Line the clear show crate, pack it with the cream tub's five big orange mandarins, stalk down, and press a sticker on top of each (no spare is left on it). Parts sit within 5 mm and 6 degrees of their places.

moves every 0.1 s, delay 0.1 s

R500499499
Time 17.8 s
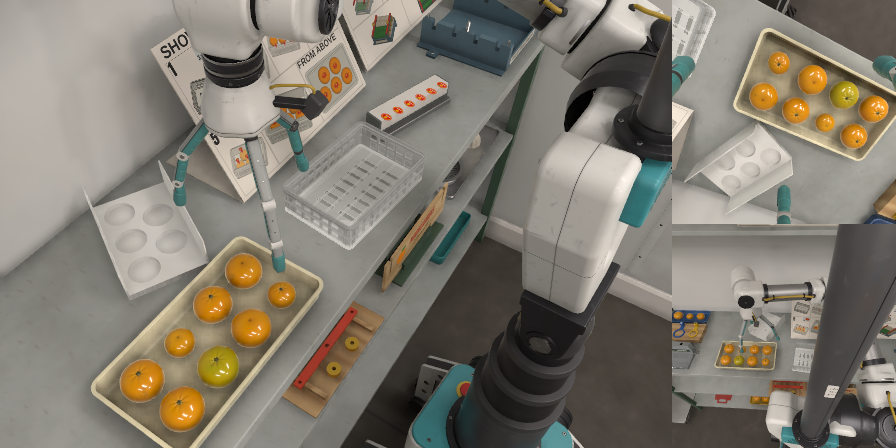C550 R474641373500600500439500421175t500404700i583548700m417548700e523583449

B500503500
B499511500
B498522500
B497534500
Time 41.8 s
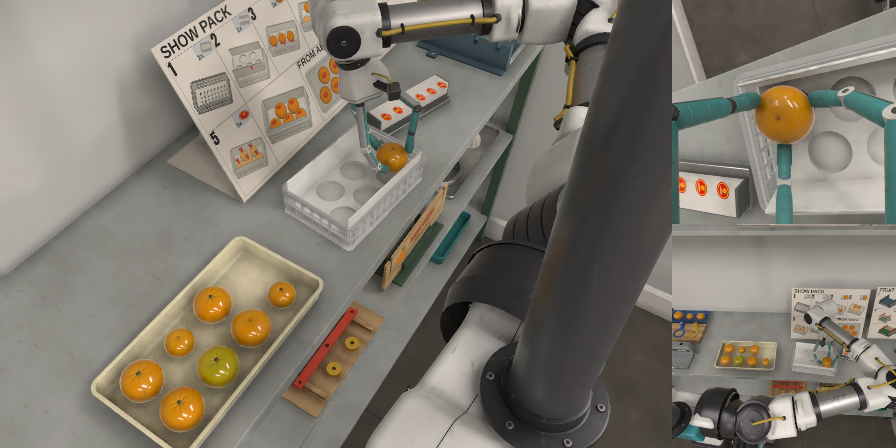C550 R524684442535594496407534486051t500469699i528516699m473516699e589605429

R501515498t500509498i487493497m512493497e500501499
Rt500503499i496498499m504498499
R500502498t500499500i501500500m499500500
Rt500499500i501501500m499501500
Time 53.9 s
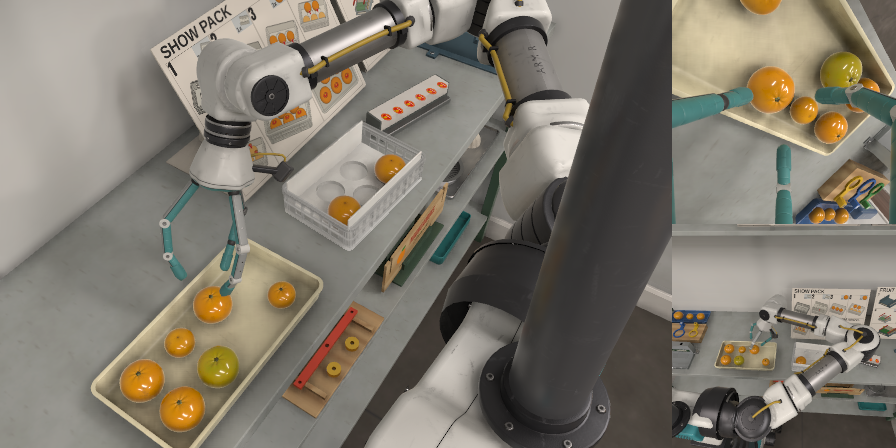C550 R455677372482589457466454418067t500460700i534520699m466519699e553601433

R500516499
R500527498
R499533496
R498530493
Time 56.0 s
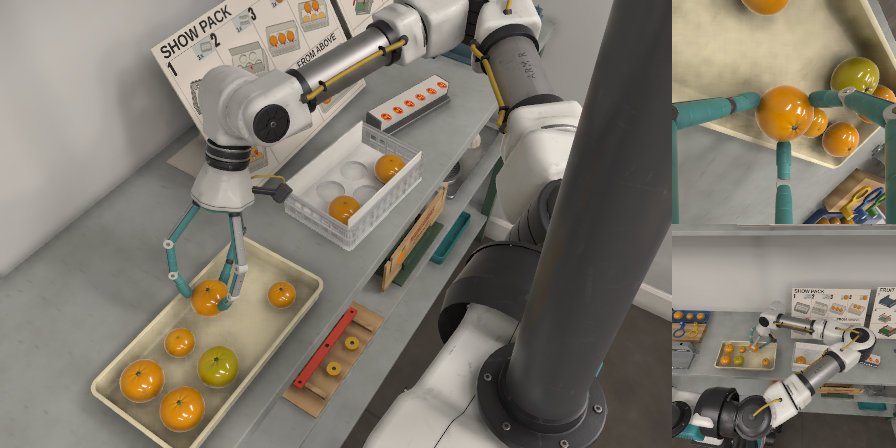C550 R454684370482589457466454418052t500468699i528516699m472516699e551604434

R488481534530505482500e449458484
R484492547541507476500e427453474
R480501556548509472500e410456463
R478504561552510470500e401465452
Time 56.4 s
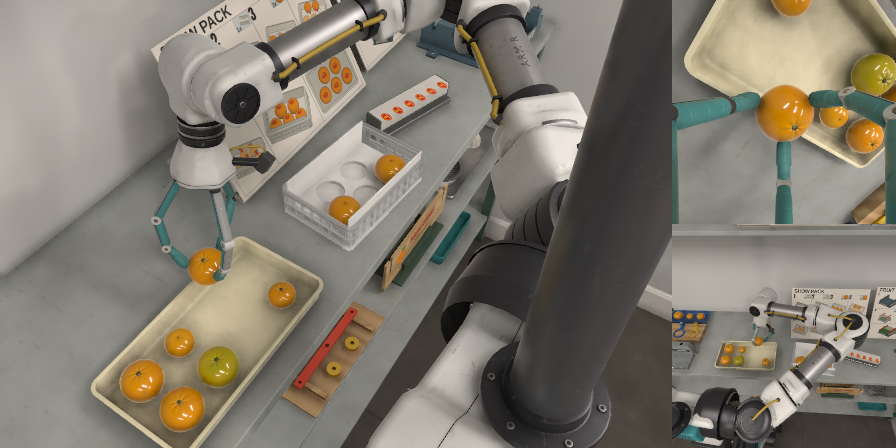C550 R452677381495598481457481412051t500469699i528516699m472516699e539592430

R479506563554510470500e396479442
R479509563554509470500e399497437
R481514557549508473500e411515440
R485521547541506478500e427531449
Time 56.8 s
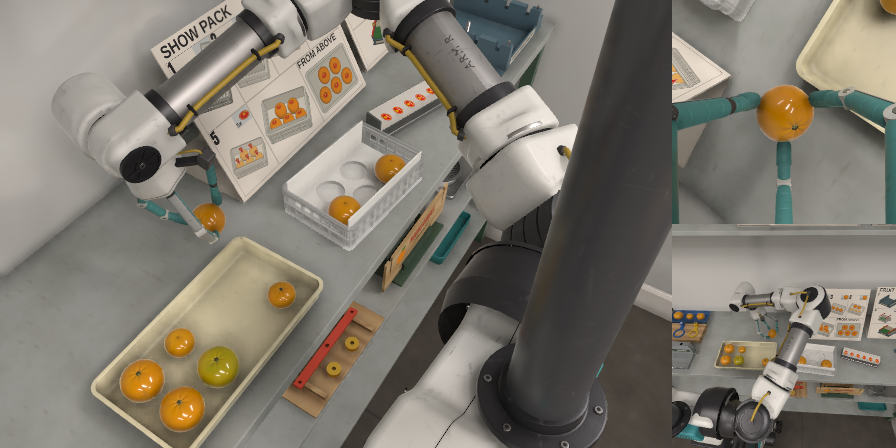C550 R447679404528590534453544424051t500469699i528516699m472516699e507583413

R491528530527504486500e450536466
R496532516e470532481
R500527506e484524492
R501519501
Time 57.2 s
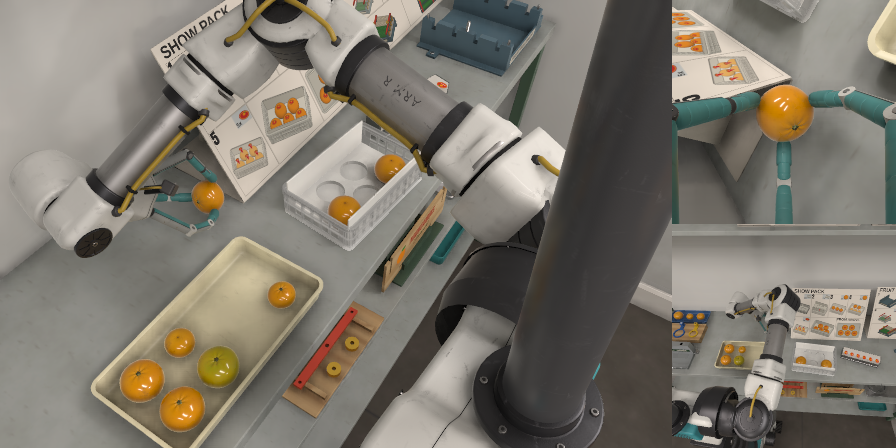C550 R444685418547566559460575448051t500469699i528516699m472516699e488592400

R501510499501499500500
hold
hold
hold
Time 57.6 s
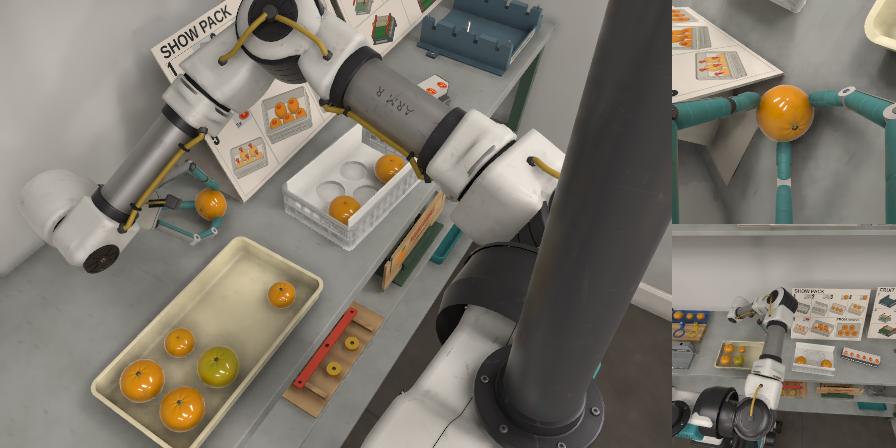C550 R445690419547564561461577449051t500469699i528516699m472516699e486596399

hold
Rt500508498i488494497m511494497
Rt500503499i496498499m504498499
Rt500499500i501500500m500501500
Rt500499500i501501500m499501500
Rt500499500i501501500m499501500
Rt500498500i502501500m498501500
Rt500498500i502502500m498502500
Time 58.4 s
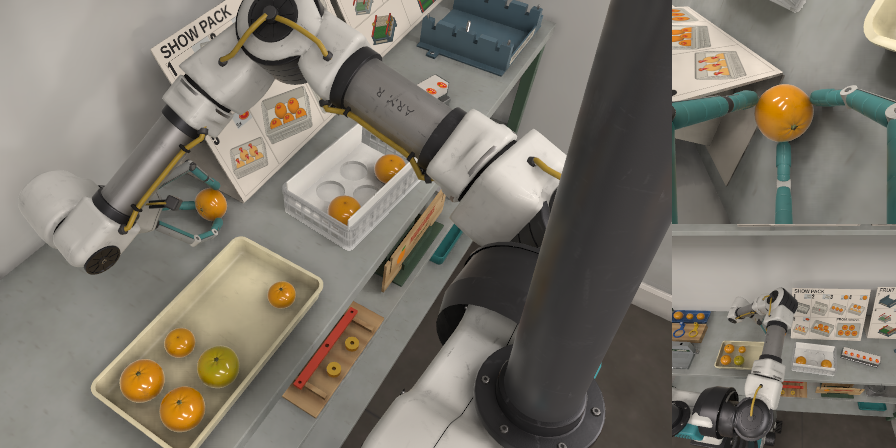C550 R445691419547564561461577449056t500466699i530517699m470517699e486596399

Rt500498500m498501500
Ri501501500
R499499498t500498500m499501500
R498499496
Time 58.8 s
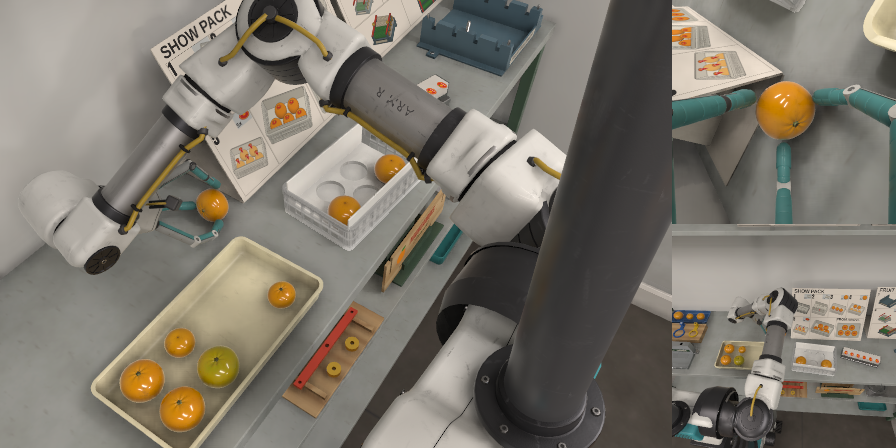C550 R445691419547564561461577449061t500463699i532519699m468518699e486596399

R497499495
R497498494
R496498492t500500501m499500501
R494499490i501500501
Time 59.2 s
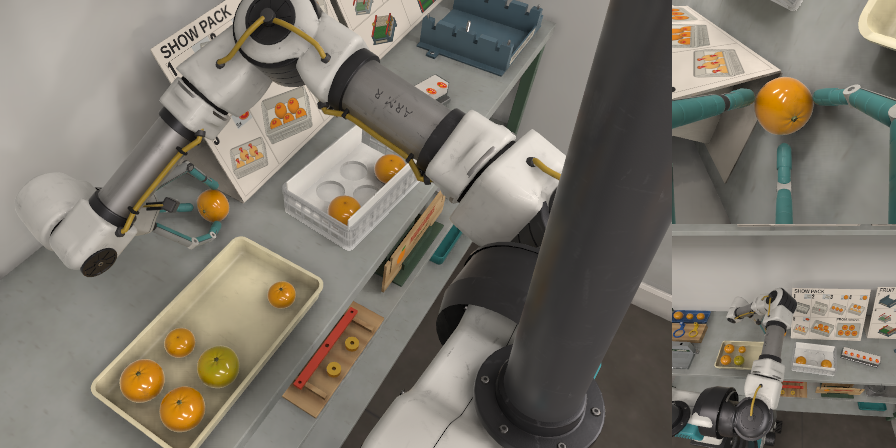C550 R444691418547564561461577449062t500462699i532519699m468519699e485596398

R490499486
R487499482
R486499480
R485498479t500501500
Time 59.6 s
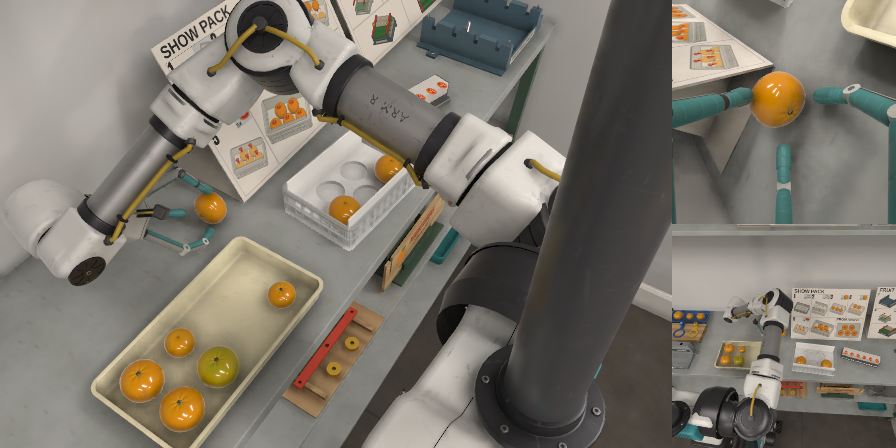C550 R441690414547564561461577449065t500461700i533519700m467519700e483597396

R485496479
R486491481
R489480484500500501500e493493488
R492469489497502503500t500499500i501501500m499501500e501483496
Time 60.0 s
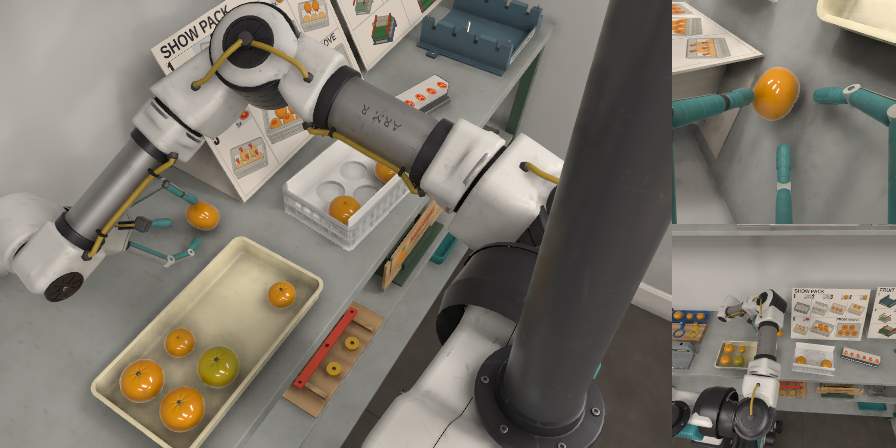C550 R436689408547564561461577449064t500462700i533519700m467519700e479599391

R498465498487507510500e522473520
R504468508476512518500e543473545
R510475518465517525500t500499500e568478567
R513479523459520530500e584487575
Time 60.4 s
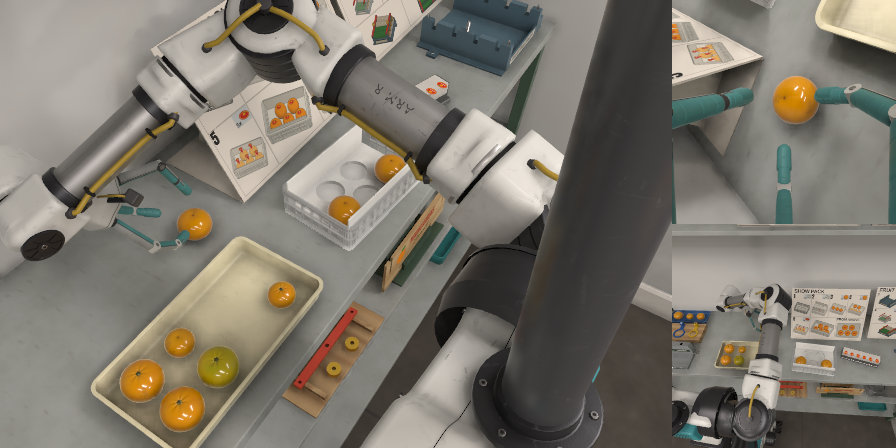C550 R435681406543577547449563442066t500461700i534520700m466520700e484592395

R512483522462519529500
R510486517468516524500
R506491510480510515500
R502495503
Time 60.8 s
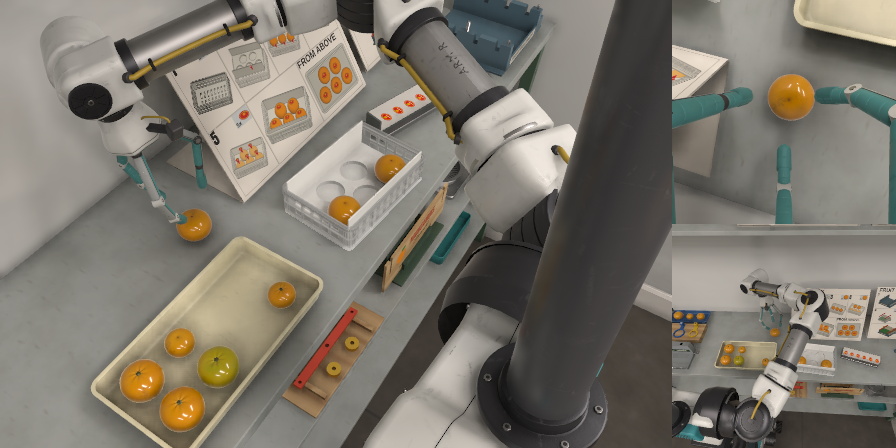C550 R437677411521598504424519437066t500460700i534520700m466520700e509588417

R500497499496502503500
hold
hold
hold
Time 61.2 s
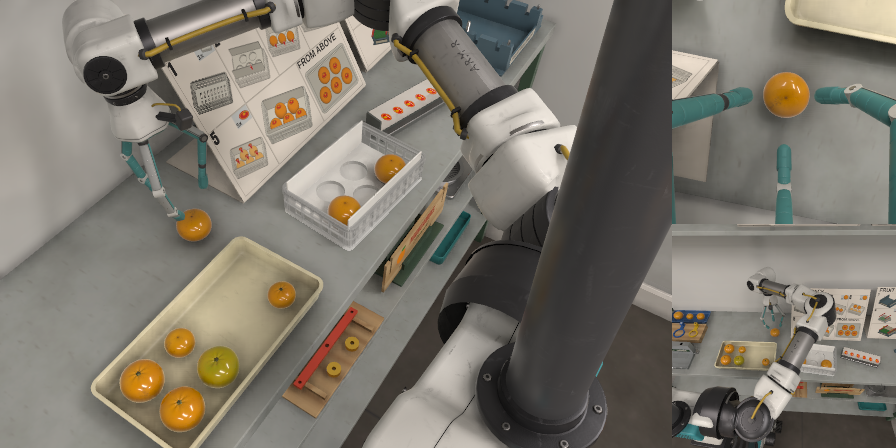C550 R437677411517599498422512439066t500460700i534520700m466520700e515590420

R503509497
R505519495
R506531495
R505536496e498518504
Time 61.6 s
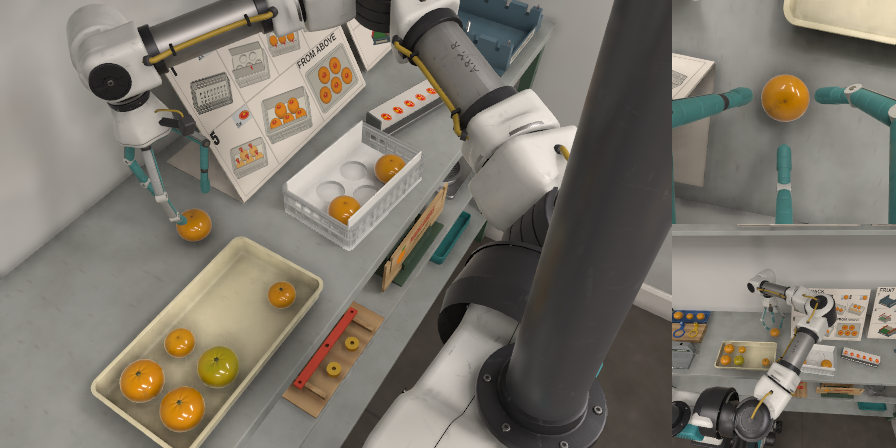C550 R438680410517599498422512439066t500460700i534520700m466520700e516591421

R505532497e497516503
R504524498t500503500i497498500m502498500e498511502
R503513498t500509500i492496500m507496500
Rt500512500i489494500m510494500
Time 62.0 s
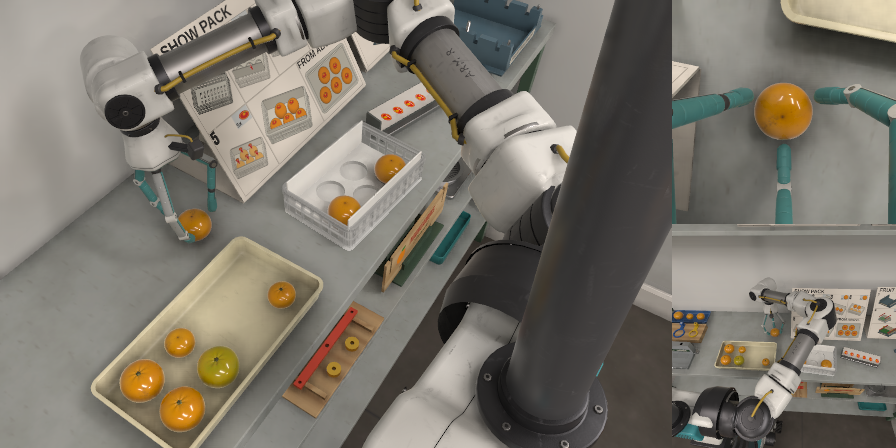C550 R439690410517598498422512439063t500462700i533519700m467519700e515595422

Rt500503499i496498499m504498499
Rt500506498i492495497m509495497
Rt500511496i485491495m516491495
Rt500514497i483490495m518489495
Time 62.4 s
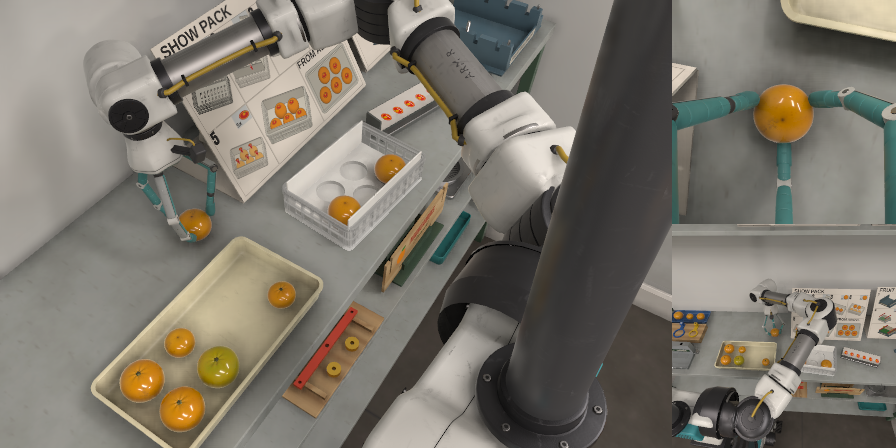C550 R439691410517599498422512439053t500467699i528516699m471517699e516596422

hold
R500498498t500512498
R500493498
R500485498
R500474499
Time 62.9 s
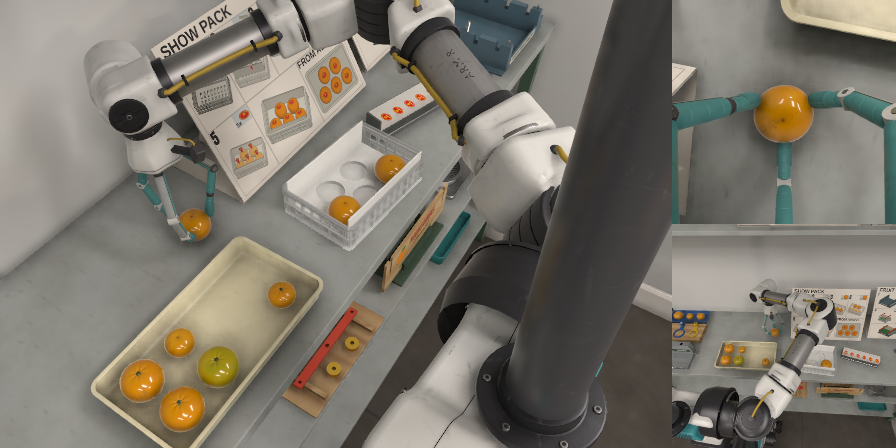C550 R439691410517599498422512439051t500469699i527516699m472516699e516596422

R502464499
R508461501500501499500
R518463503500502499500e519482503
R536471508500504499500
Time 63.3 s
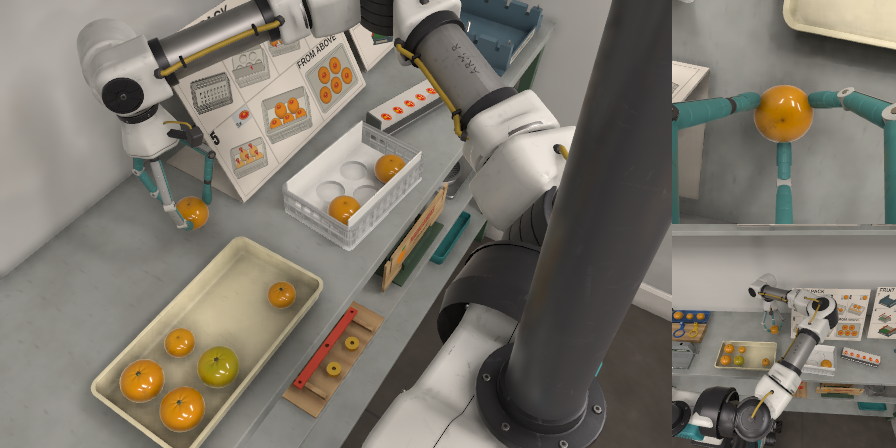C550 R440682410517599498422512439051t500469699i527516699m472516699e518592422

R554478513500505500500
R568484517500507500500
R574487518500507500500e573499518
R576488518500508499500e576502514
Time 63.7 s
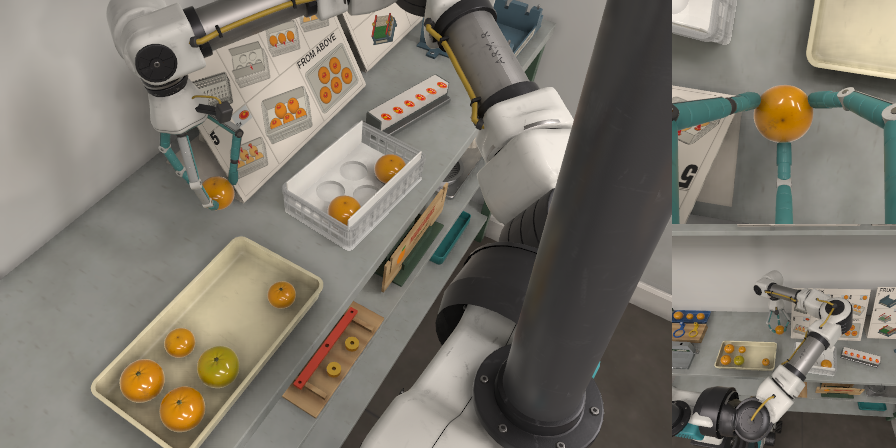C550 R454674414517599497419512443051t500469699i527516699m472516699e532588427

R575488518500508499500e576503509
R575488518500508499500
R575488518500507499500
R575488518500507499500
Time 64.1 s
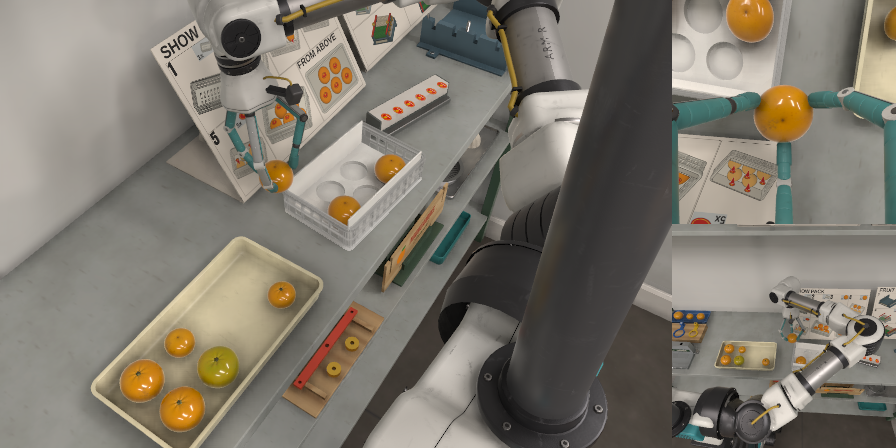C550 R478671420516599496414512450051t500469699i527516699m472516699e557588431

R575489517500507499500
R571492516500507499500
R564497514500507499500
R547505510
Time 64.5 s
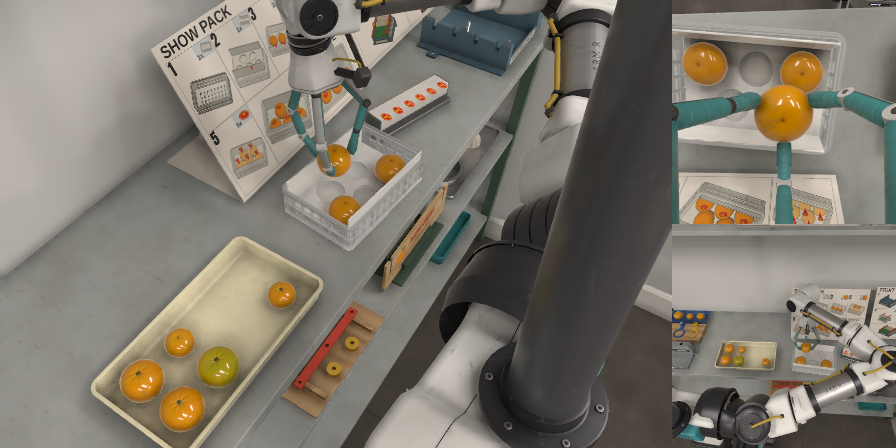C550 R504668427516599494410512458051t500469699i527516699m472516699e587598428

R528510506500503499500
R513510502
hold
hold
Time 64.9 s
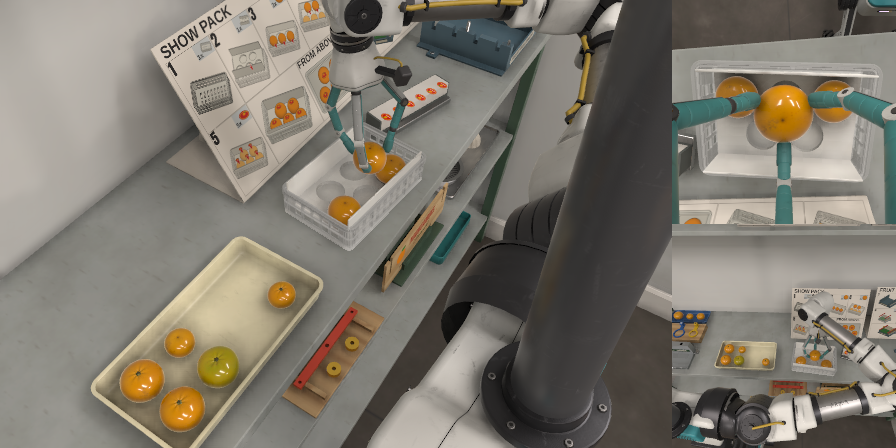C550 R514670429516599493409512461051t500469699i527516699m472516699e593602427

hold
hold
R499506498
R499515498e501503500
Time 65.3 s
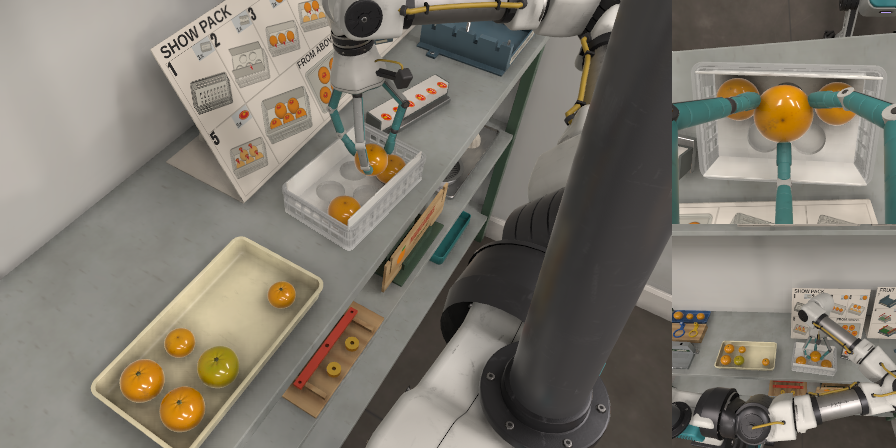C550 R514671429516598493409513461051t500469699i527516699m472516699e594603427

R500528497e501505500
R500537497
R500539498
R500534498
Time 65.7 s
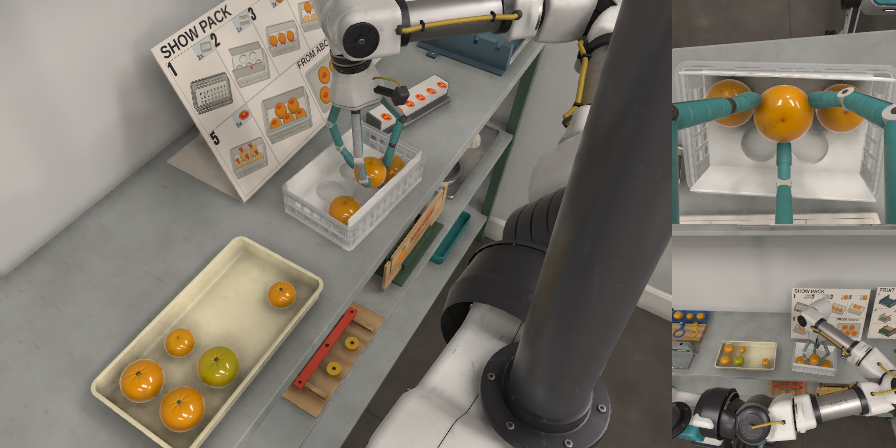C550 R514680429517598493409513461051t500469699i527516699m472516699e593604427

R500524499
R501515498t500509498i488492497m512492497
Rt500503499i496497499m504497499
Rt500499500i501500500m499500500
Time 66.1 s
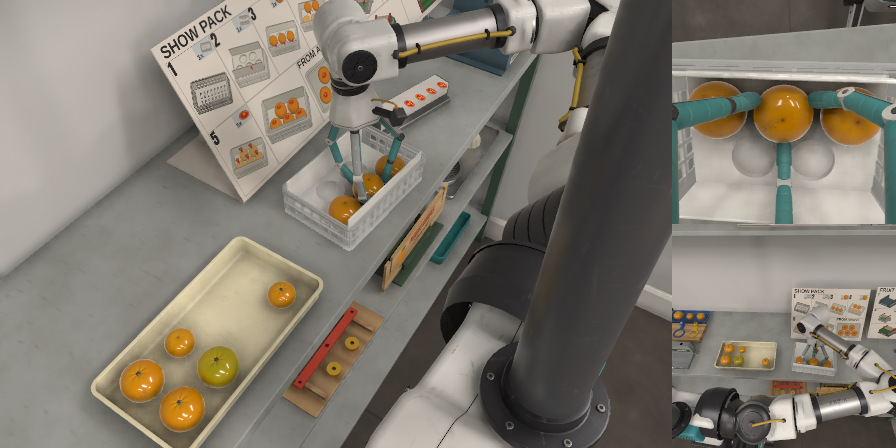C550 R514688429517598493409513461051t500469699i527516699m472516699e593606427

Rt500499500i501501500m499501500
Rt500499500i501501500m499501500
Rt500498500i502501500m499501500
Rm499501500
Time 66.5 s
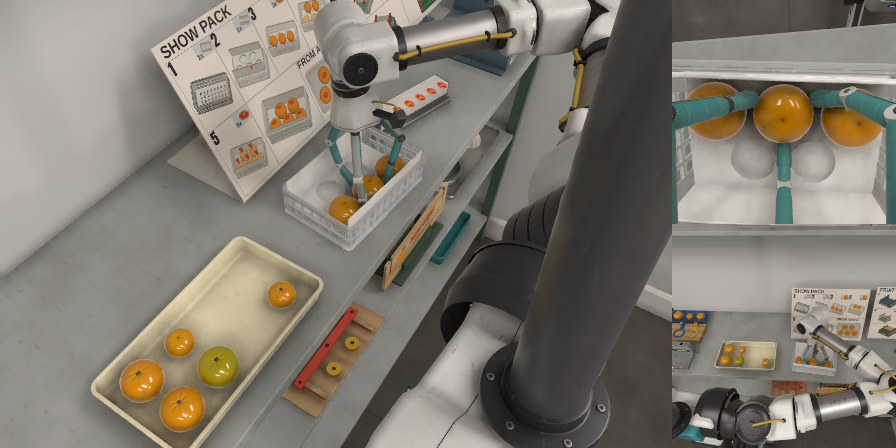C550 R514689429516598493409513461056t500466699i529517699m470518699e593606427

hold
hold
R499493499t500499500i501501500
R498486500m499500500
R496473500t500499501
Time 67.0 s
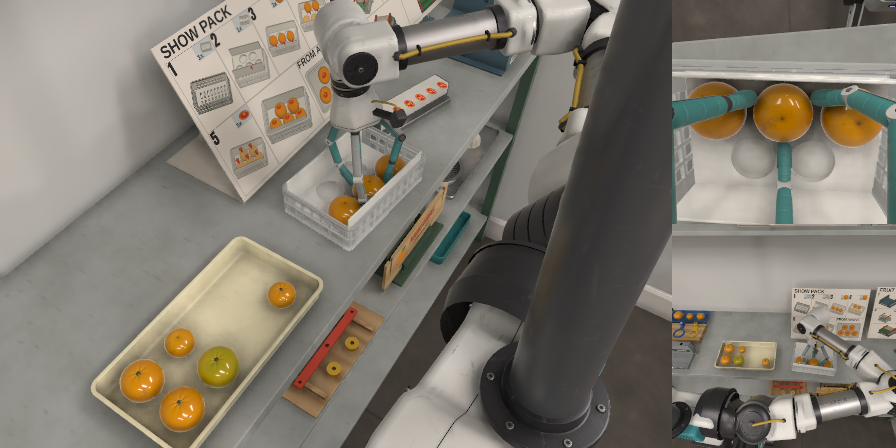C550 R514688429516598493409513461059t500464699i531518699m469518699e593606427

R495463499t500499501
R489459491499497502500i501500501
R481463480497494503500t500497500i503501501m497502501e491483501
R469475464495489505500t500497500
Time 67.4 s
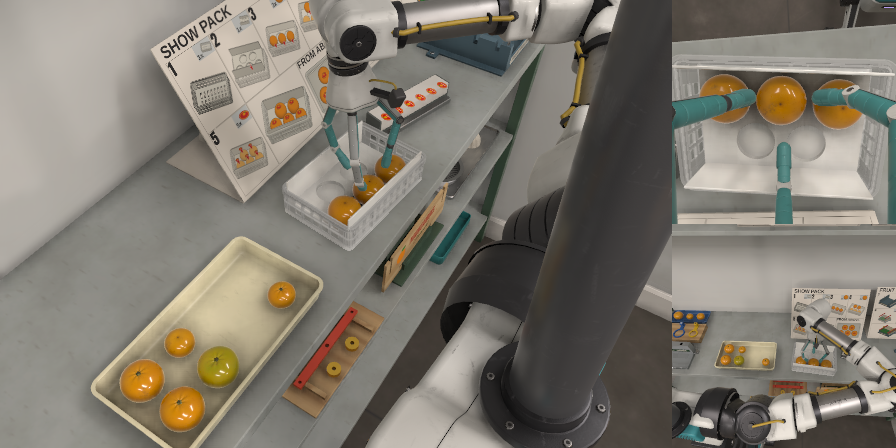C550 R512677429515599493409511460061t500463700i532519700m468518699e592604427

R458487451493485507500i502501500
R450496443492482509500
R448500440491480510500e462484507
R447502439491480510500
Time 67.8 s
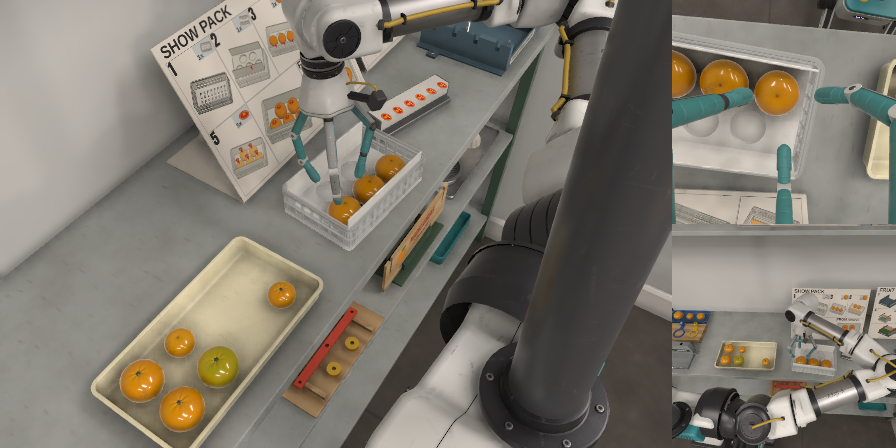C550 R498673414510599489416502445066t500460700i534520700m466520700e584598429

R446502439491480510500
R446503438491480511500
R446503439490480511500e450494503
R446502439490480511500e448495501
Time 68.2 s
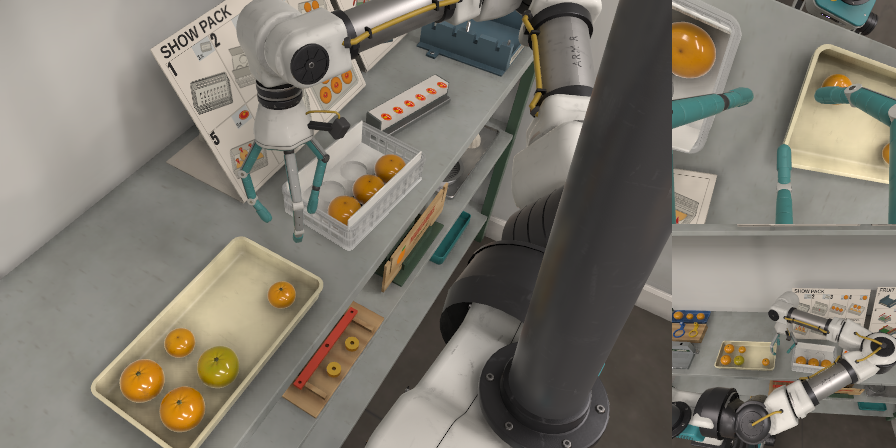C550 R479674392502598480433486427067t500460700i534520700m466520700e564592431

R446502439490481511500e446497499
R445502439491481511500e446502498
R446503439491481511500e445506496
R446503439491480511500e442508493
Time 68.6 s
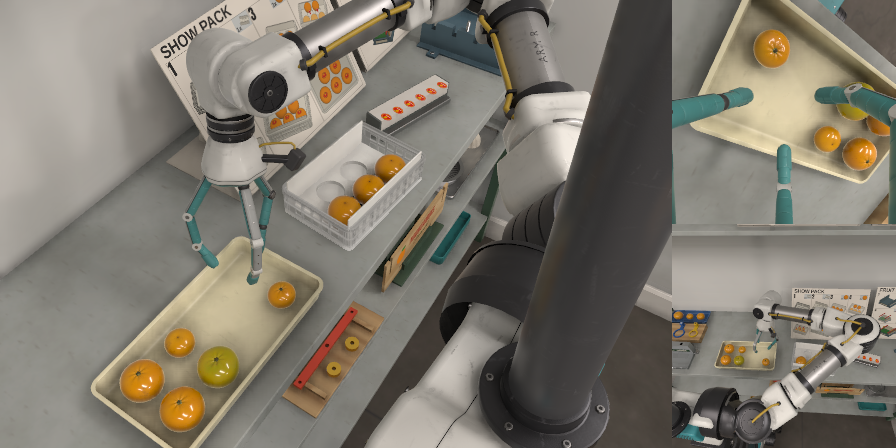C550 R463675375497596471450474418067t500460700i534520700m466520700e550591431

R446503439491480511500e442511491
R446503439490480510500e441515488
R447502441491481510500e443518486
R454502449492484509500e452516486
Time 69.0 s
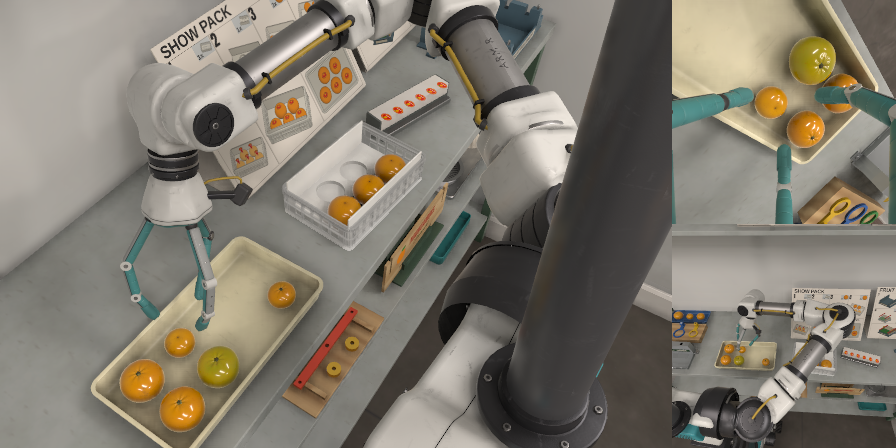C550 R446676355495592461473461412067t500460700i534520700m466520700e530593428

R463501459494488508500
R477500474496492505500
hold
hold
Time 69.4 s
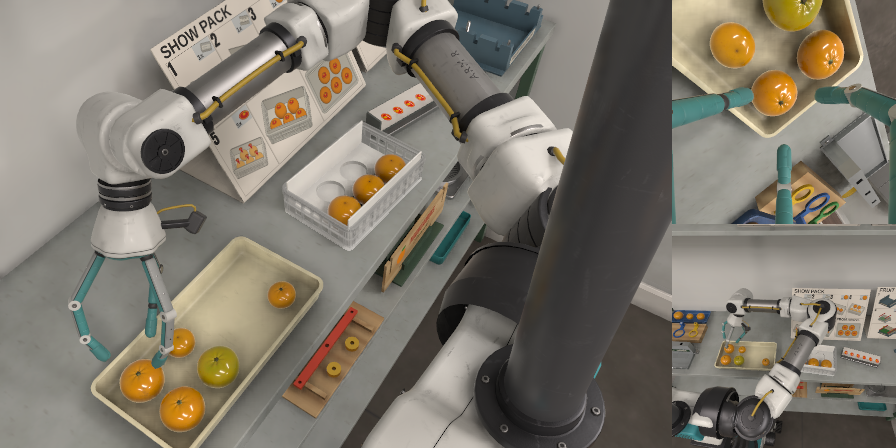C550 R434677342494589454488454412067t500460700i534520700m466520700e516597423

R500499498
hold
hold
R500507498
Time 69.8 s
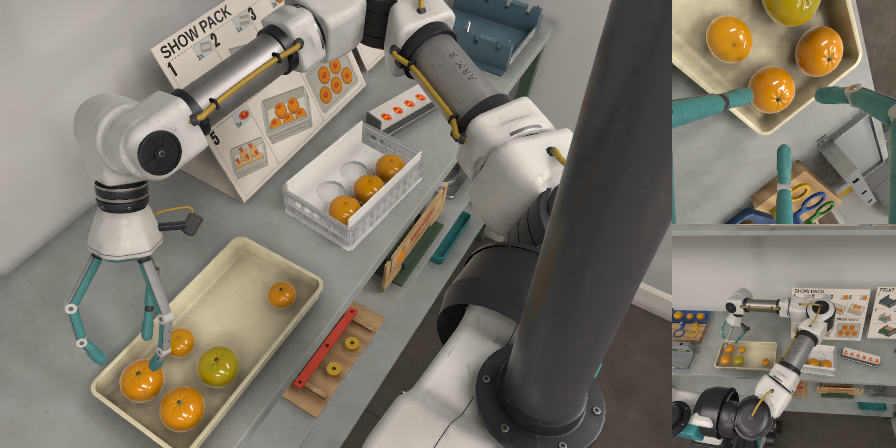C550 R434677342494589454489453412067t500460700i534520700m466520700e515598422

R500516498
R500528497
R500534496
R500531494e495515500
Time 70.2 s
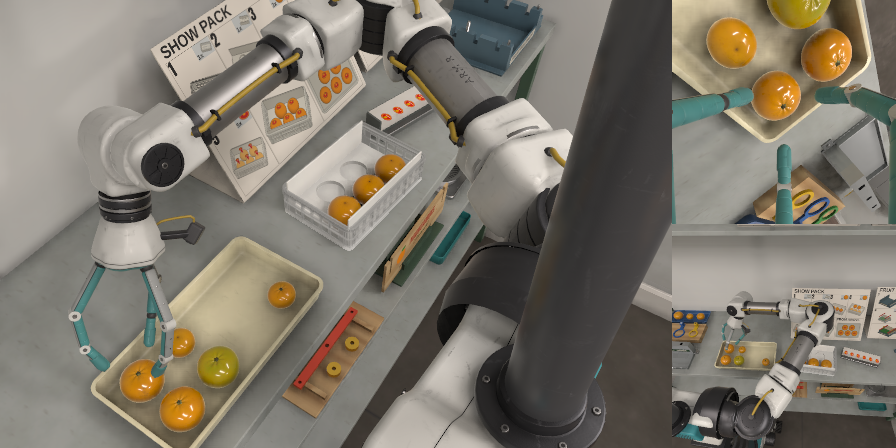C550 R434682341494588454489453412067t500460700i534520700m466520700e514600423

R500524492e495511499
R500514493e497505499
R500508494t500503500i497498500m503498500
Rt500509500i492496500m508495500
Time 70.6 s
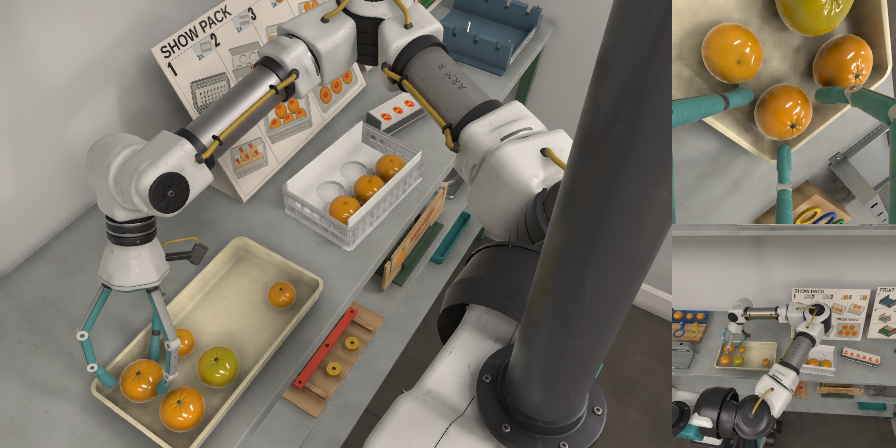C550 R434690340494588454489453412066t500460700i534520700m466520700e512604422

Rt500512500i489494500m511494500
Rt500504499i495497499m505497499
Rt500507498i490494497m511493497
Rt500512496i483490494m517489494
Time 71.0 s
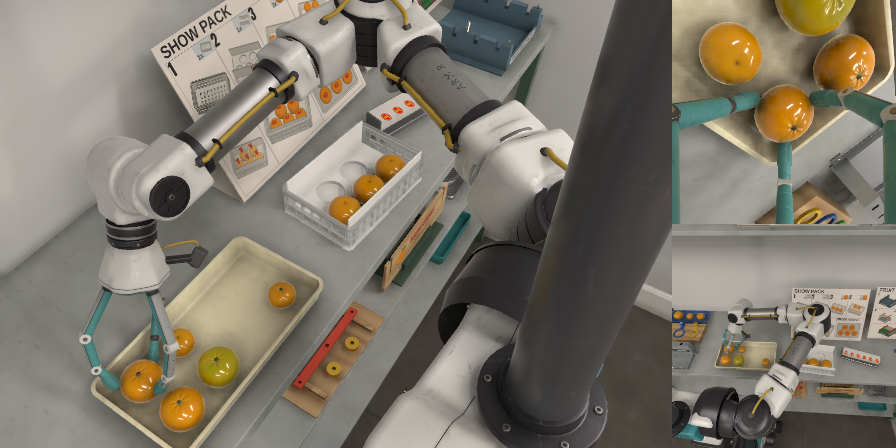C550 R434690339494589454489453412054t500467700i529517700m471517700e512604422

Rt500514497m518489495
Rt500513497m517490495
R500497499
R500491499
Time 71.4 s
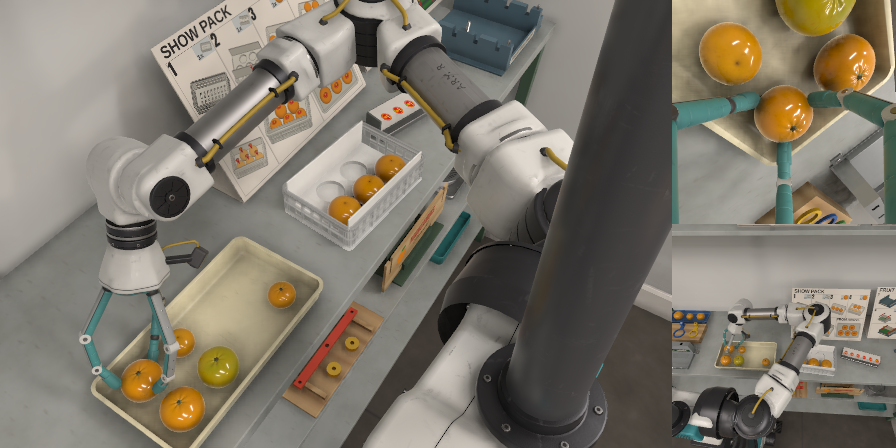C550 R434691339494589454489453412051t500468699i527516699m472516699e512604422

R500482499
R500471499
R500462500501501500500e505480499
R500462510509503496500
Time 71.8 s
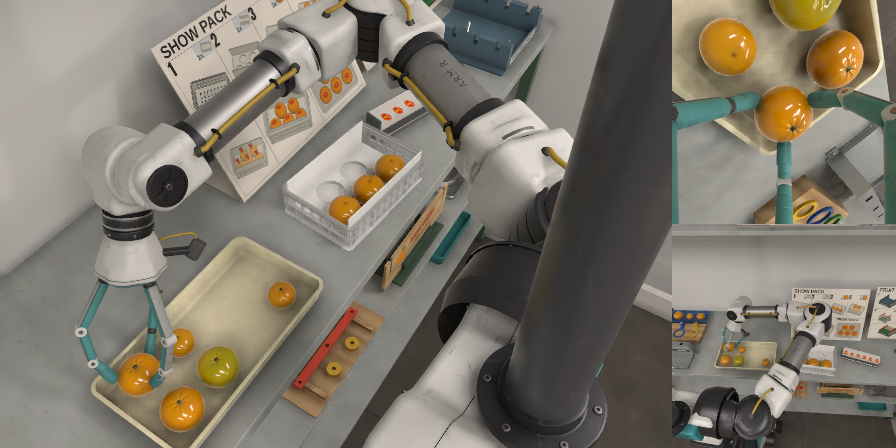C550 R433685340494589454489453412051t500468699i527516699m472516699e513602422

R499469523519507492500
R498482541533511486500
R496493556544515481500e461447455
R495501566551517478500i485492496m516489495e449452442
